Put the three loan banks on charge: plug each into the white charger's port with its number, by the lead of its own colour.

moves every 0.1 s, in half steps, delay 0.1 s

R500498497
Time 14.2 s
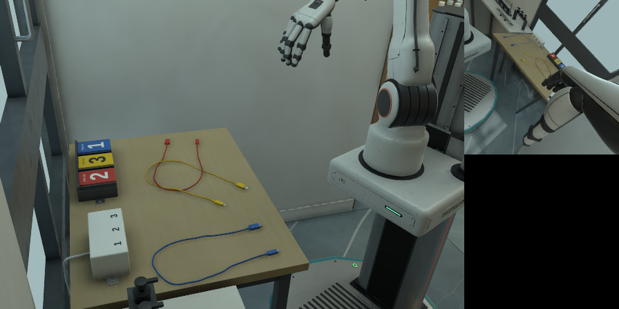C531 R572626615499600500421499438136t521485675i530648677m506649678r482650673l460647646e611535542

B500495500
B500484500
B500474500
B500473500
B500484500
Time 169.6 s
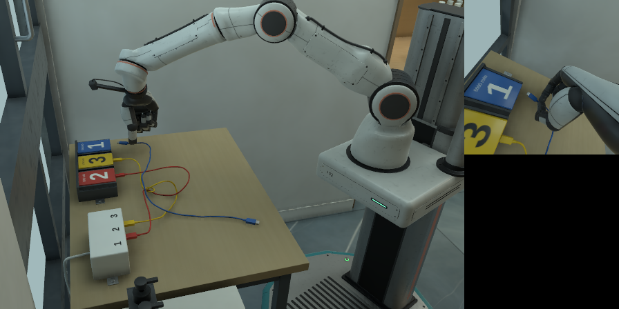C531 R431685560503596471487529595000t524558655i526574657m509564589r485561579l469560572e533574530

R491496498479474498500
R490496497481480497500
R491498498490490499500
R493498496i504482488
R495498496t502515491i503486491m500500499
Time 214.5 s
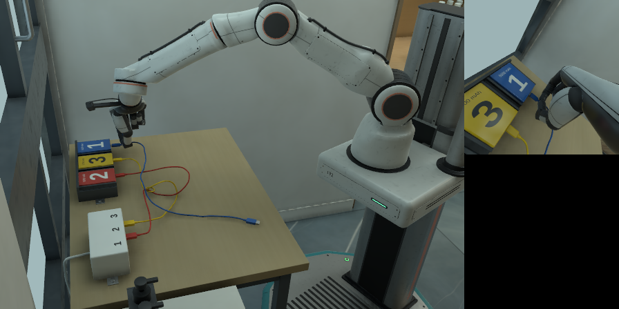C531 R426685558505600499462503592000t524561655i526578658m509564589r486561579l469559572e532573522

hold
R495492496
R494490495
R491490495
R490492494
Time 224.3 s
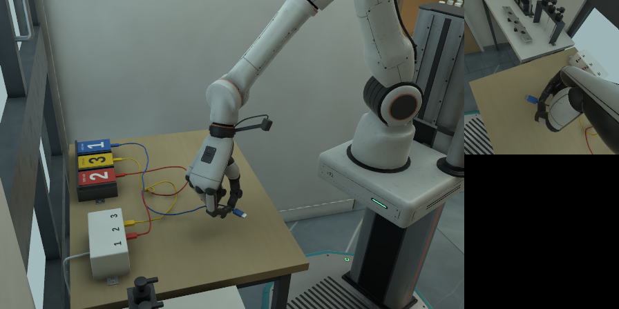C531 R508680475532595508437527428000t524557655i527574657m509565588r486562579l469560572e573536509

R477494478512536505500
R475496476509536505500
R477498478509534505500
R478498479506534505500
R476498479505536504500
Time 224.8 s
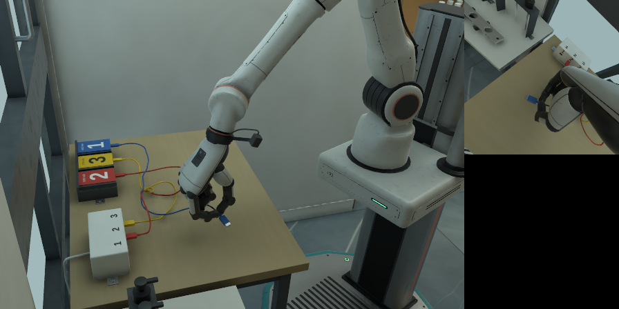C531 R501680468532594506416532456000t524557655i527574657m509565588r486562579l469560572e575535505

R477498481503534503500
R477498478502534501500
R477498478502536501500
R476500479503538500500
R477500478504542498500
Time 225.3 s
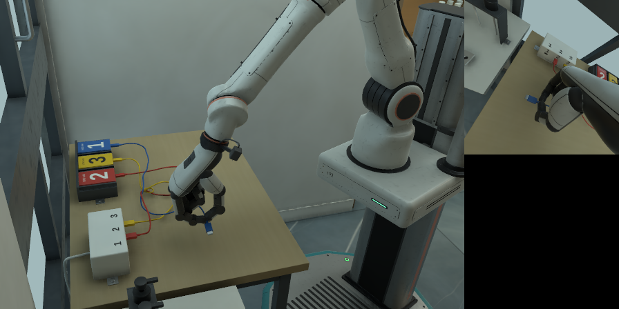C531 R494679462532595497406532488000t524557655i527574657m509565588r486562579l469560572e573537501

R475498476506546500500
R475500476507548501500
R472500474509554502500
R474500475512556502500
R474500475513558506500
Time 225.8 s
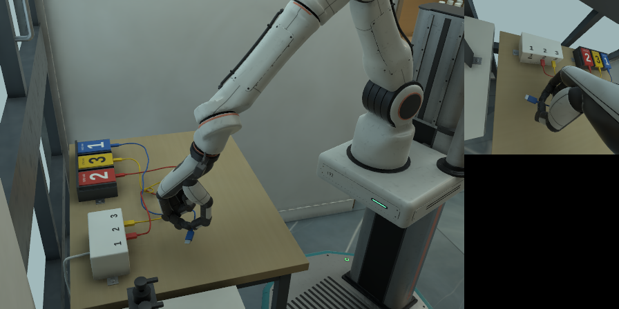C531 R487680455529595488411532533000t524557655i527574657m509565588r486562579l469560572e569540494

R475502476514558509500
R476504479512558510500
R474506481511558512500
R476508482511558515500t503520489
R476508482510556516500
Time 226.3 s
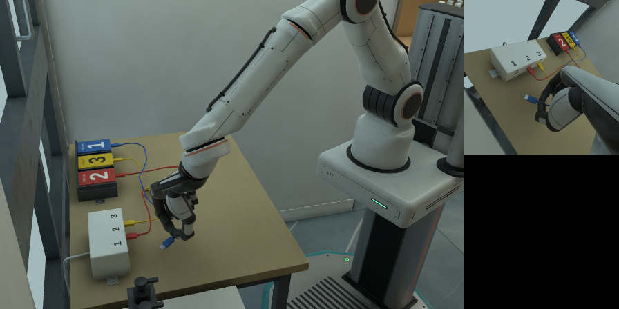C531 R478681448513598486441519578000t524557655i527574657m509565588r486562579l469560572e562548483

R470512483509550518500
R466514484506544518500
R465516486502526513500
R467514490499510507500
R480508496
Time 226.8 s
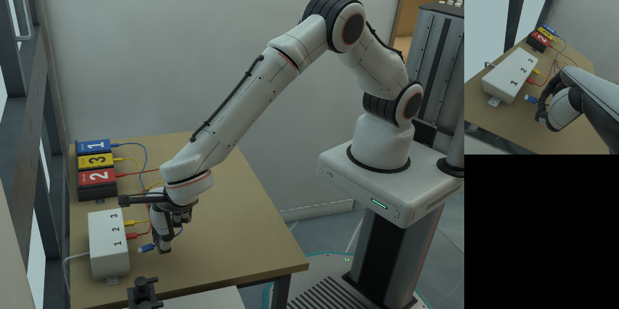C531 R468684444494599490472508596000t524557655i527574657m509565588r486562579l469560572e555560473

R494502500499500502500
Rt503518490i503483489
Rt503514493i503487492
Rt502509495i502490495m500500499r500501499l500500499
Rr500500499
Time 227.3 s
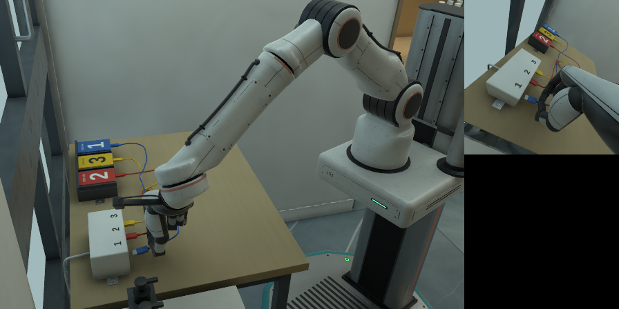C531 R466685443493599489472508596000t524557655i526574657m509565588r486562579l469560572e553562472

Ri502490494m500499500l501500500
Rl501500501
Rm500500501r499500501
Rt502510495
hold
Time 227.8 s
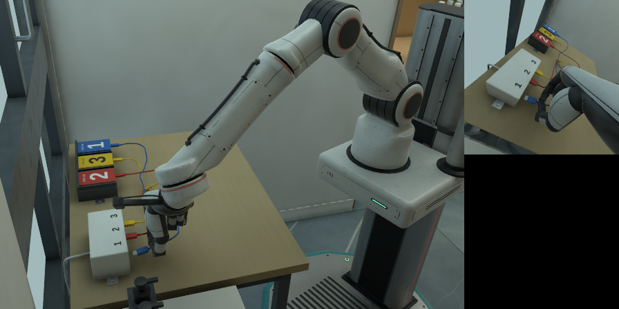C531 R466685443493599489472508596000t524557655i526574657m509564588r485561579l469560572e553562472

hold
R502496504498504506500
R502496504497508510500
R502496501497510513500
R500498500497510513500
R499498502498508512500
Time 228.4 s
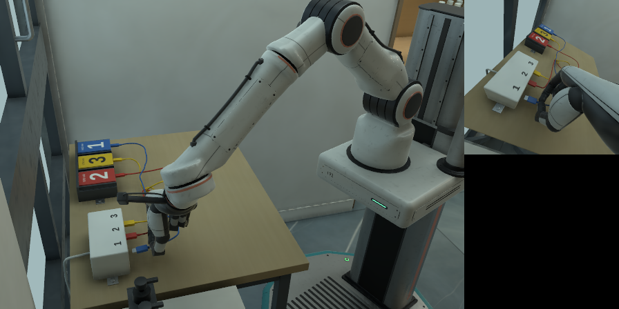C531 R466685444485598488477509597000t524557655i526574657m509564588r485561579l469560572e555561473

R496498502
hold
hold
hold
R498498499499502502500
R496500499
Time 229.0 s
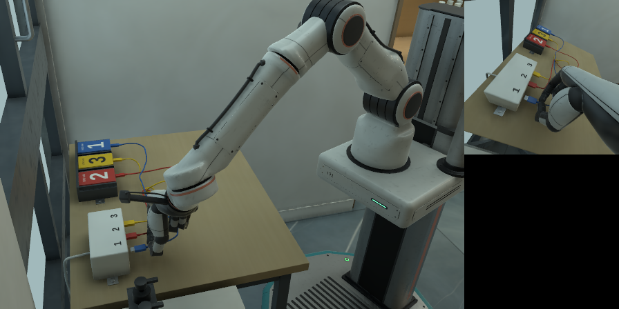C531 R465685444481597488479508597000t524557655i526574657m509564588r485561579l469560572e555561472

R493502499
R491500498
R490498497
R488498498
R490498499t502512494i502489493
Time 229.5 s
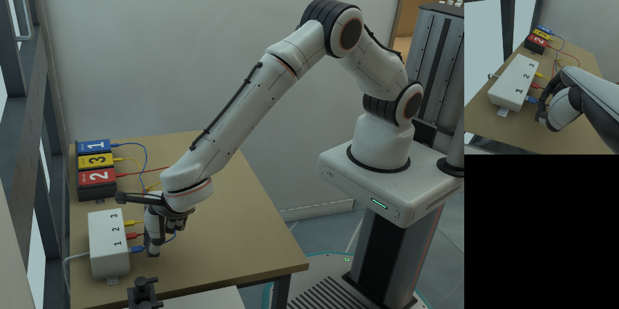C531 R463685443481597488480508598000t524557655i526574657m509564588r485561579l469560572e554562472

Rt503514493i503487492
Rt503516491i503485490
Rt504518490i504483489
Rt503520489i503481488
Rt503520488i503481487
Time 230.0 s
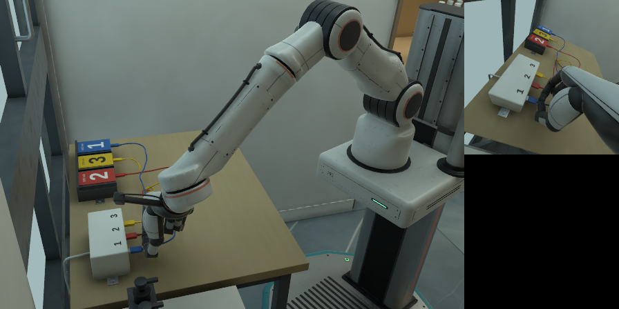C531 R462686443481597488480508598000t524557655i527574658m509564589r485561579l469560572e553563472

Ri504481487
R493496499
R486496498
R483496499
hold
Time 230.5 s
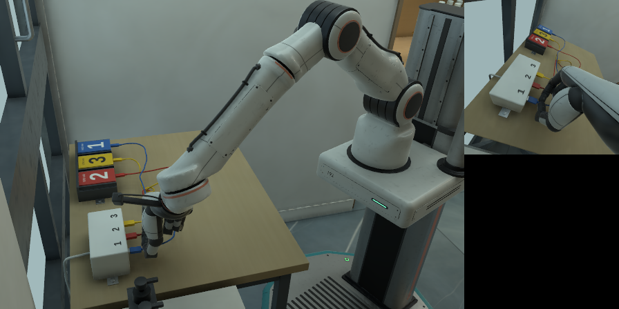C531 R462686443481597488480508598000t524557655i527574658m509564589r485561579l469560572e553563471

R490496499
hold
hold
R496496502t503519489i503482488m500499501l501499501
R499496502t502509494i501492493m500500503r501497504l500500503
Rt501497499i499505498m499498512r501497510l502496507
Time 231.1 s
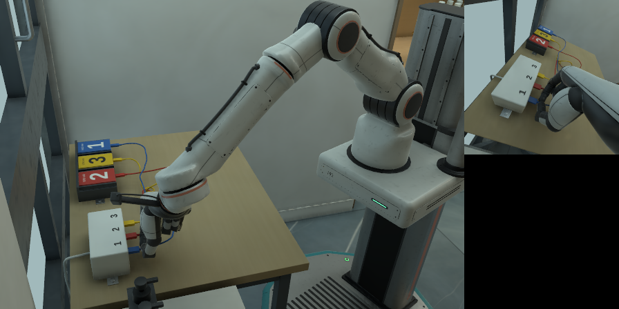C531 R461685443480597488480508598000t524557655i527574658m509564589r485561580l469559573e553564471

R502494501t501492499i499510499m499498515r500497511l501497510
R506480502t501491501i499511501m500499511r500499508
R515466504500502500500i499506501m500499504r500499504l500499505
R529448506502502501500t500498500m500500502r500500503l501500502
R542438509502502504500i500499500r500500502
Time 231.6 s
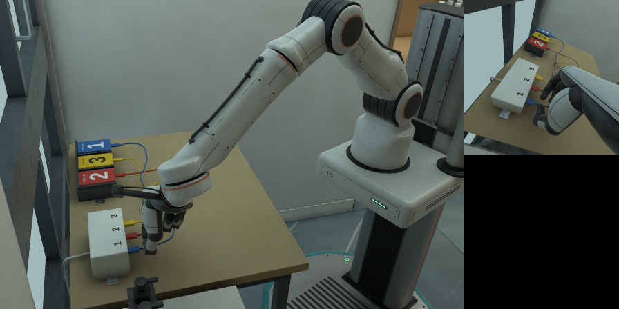C531 R463680443480597488481508598004t525548655i525585657m509561604r486557593l469555584e555561472

R560428509504504511500m500501501
R575428514506504518500
R582432514505502522500
R579440515503502521500
R568452513503502518500
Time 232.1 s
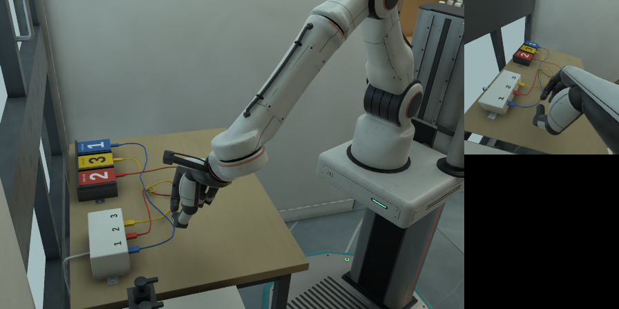C531 R480662446465593491482503598004t525548655i526585657m509562605r486557594l470556584e571545479

R556460511503502515500
R542470509502500513500
R530478507501500508500
R516488503
hold
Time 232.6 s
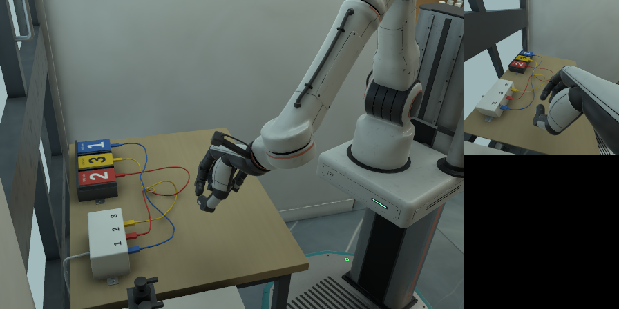C531 R492653448454588492482500598004t525548655i526585657m509562605r486557594l470556584e584537485

hold
R500500503500500500500
hold
hold
R490502515501500498500
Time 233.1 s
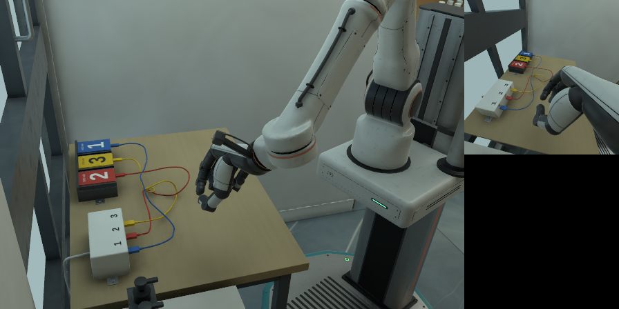C531 R492653448454588492482500598004t525548655i526585657m509562605r486557594l470556584e585537485

R477504533501500496500
R463508553501500493500
R453510568501500490500
R442516584503498487500
R434516593503498487500
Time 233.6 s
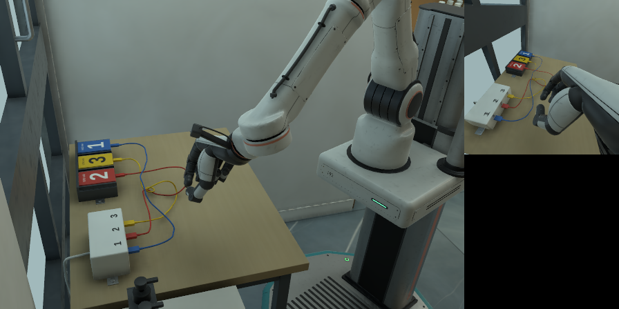C531 R483655461460591492481500598004t525548655i526585657m509562605r486557594l470556584e581537488

R429518600502496488500
R427518601502496488500
R432518599501496490500
R430516601502496491500
R430518601501494493500
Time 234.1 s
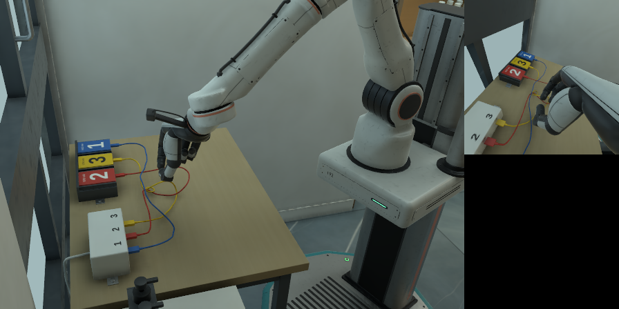C531 R464661487472596492477502597004t525548655i526585657m509562605r486557594l470556584e571539495

R430520598500494494500
R437524593500494494500
R442528584501494496500
R452536569500494497500
R466540550500496497500
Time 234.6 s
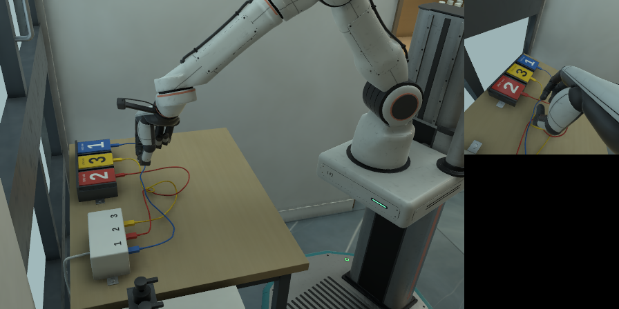C531 R447668511480597489471505596004t525548655i526585657m509562605r486557594l470556584e558545504

R480536533
R488528521502500501500
R495514509
hold
hold
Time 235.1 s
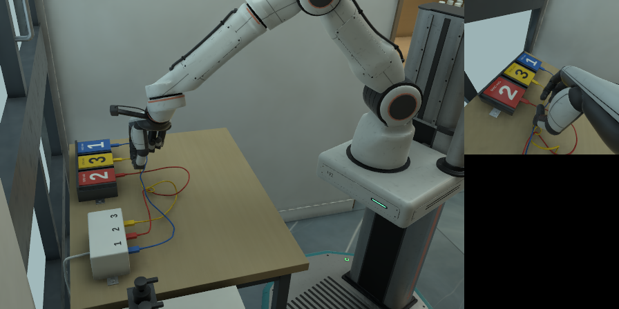C531 R442676518482598489470506595004t525548655i526585657m509562605r486557594l470556584e550551507

hold
hold
hold
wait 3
R491514498
R481530497
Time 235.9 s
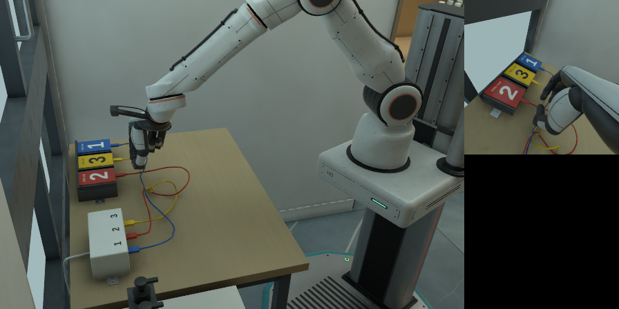C531 R442676518481598489470505595004t525548655i526585657m509562605r486557594l470556584e550551507

R481536497
R488526498
R496520499
R500516500
R502510501
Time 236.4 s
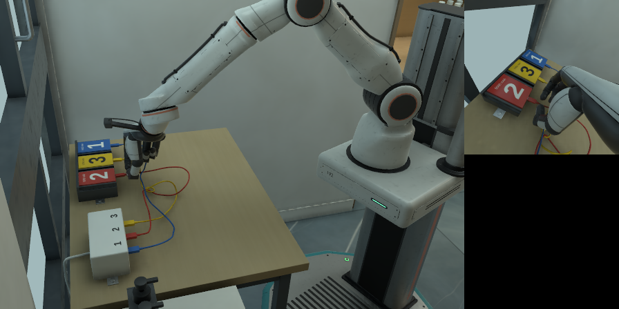C531 R438684517482598489470505595004t525548655i526585657m509562605r486557594l470556584e544557506

hold
hold
hold
Rt499505500i500495500
hold
Rt500504500i501494500
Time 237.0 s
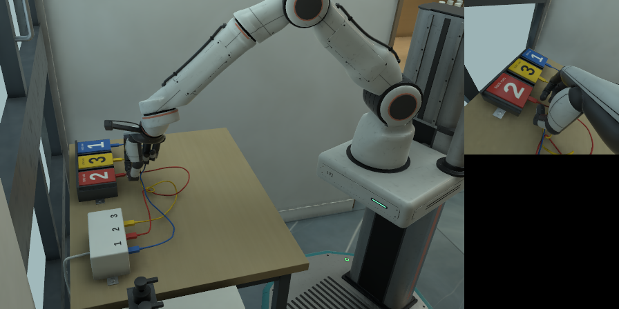C531 R438685517482598489470505595000t524551655i526582657m509562605r486557594l470556584e544557506

Rt501503500i501494500
Rt501503500i501494500
Rt500503500
Rt500504500
Rt500504500
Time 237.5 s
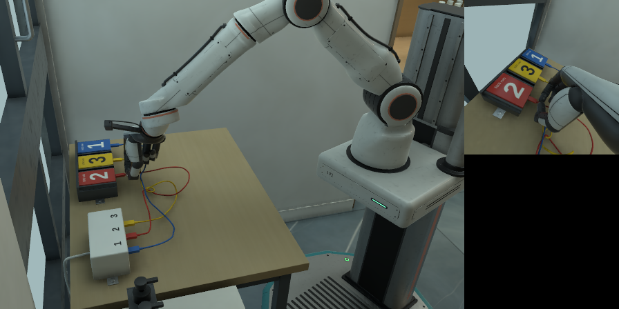C531 R438685517482598489470505595000t525556655i527575658m509562605r486557594l470556584e544557506

Rt500501499i500496498r500500499
Rt501503498i501494497m500500498r500500498l500500498
Rm500500496r500500496l500500497
R500496497m500500496r500500496l500500497
R495496493t500504498m500500496r500501496l500501497
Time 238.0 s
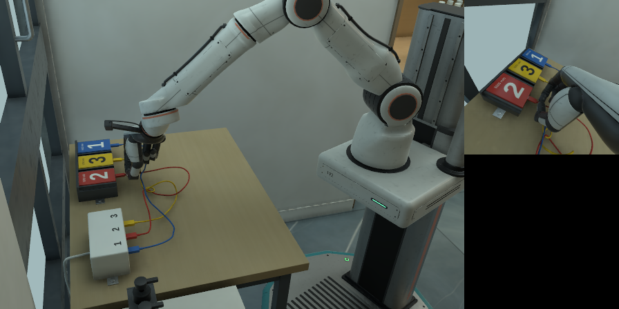C531 R438685517482598489470505595000t525556655i527574657m509562602r486557591l470556582e544557506

R494494492t500505498i500494497m500500496r500501497l500501497
Rt501506497i501494496m500500496r500501497
Ri501493496l501500498
Rt502507497
Rt503507496i502492495
Rt503508496i502491495
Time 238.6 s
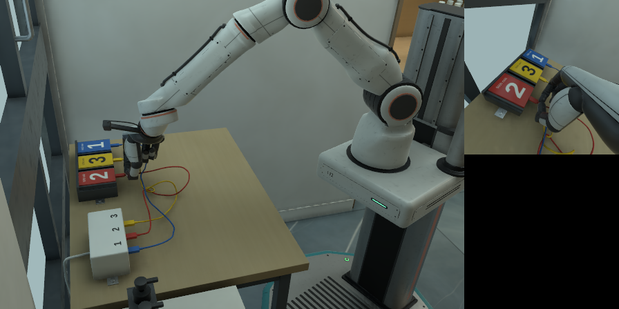C531 R437685517482598489470505595000t523556655i526574657m509562597r486558586l470557578e544558505

R494496498t503509496
R493496499t502509495r499501499
Rt503510495i502490494m500500499
hold
Rt503511494i502489493r500500499l500501499
hold
R497494497t503510494i501490493
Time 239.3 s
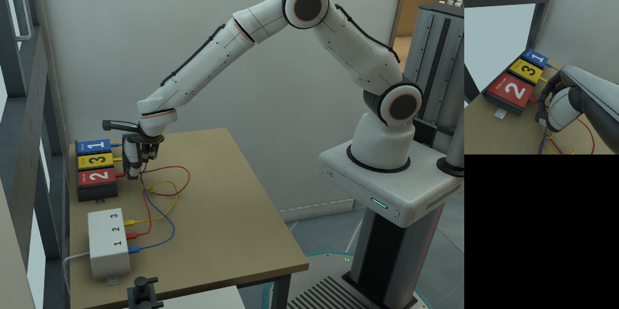C531 R437685517482598489470505595000t523556655i528574657m509562596r486559585l469558577e543558505

R500494497t502503497i500497496m500500504r500500503l500499502
R503496497t502495500i499507499m500500508r500501505l500500504
Rt501493500i498510500m499500509r500500505l501498507
R504488501t501492501i498510501l501498504
R512472505t500496500m500500502r500500503l501499503
